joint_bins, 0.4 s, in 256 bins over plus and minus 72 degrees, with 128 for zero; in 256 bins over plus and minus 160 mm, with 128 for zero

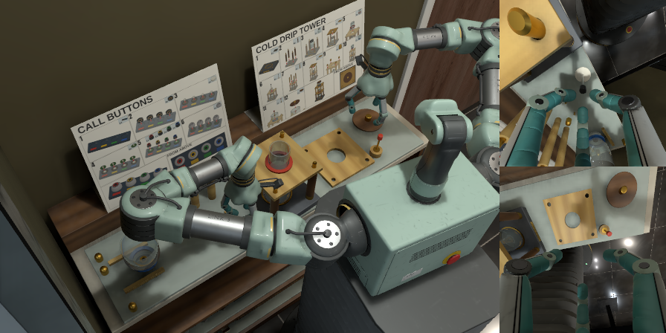R joints 108 39 -92 117 -110 112 -18, 419 -159 264, 0 0 -100, -52 -86 0, 70, tips 0 -43 147, 37 22 146, -37 21 146. L joints 106 63 -112 141 -120 96 -121, 322 272 152, 0 0 -100, -98 -20 0, 25, tips 0 21 147, 18 -10 146, -17 -10 146. Torso joints 332. Base. Camera -392 571 1345, 56 -25 -79, -41 -91 0

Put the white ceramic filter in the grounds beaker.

128 128 128 128 128 128 128 127 128 128 128 128 128 128 128 128 128 119 127 124 127 119 122 132 46 128 128 128 128 128 128 128 128 128 128 128 128 128
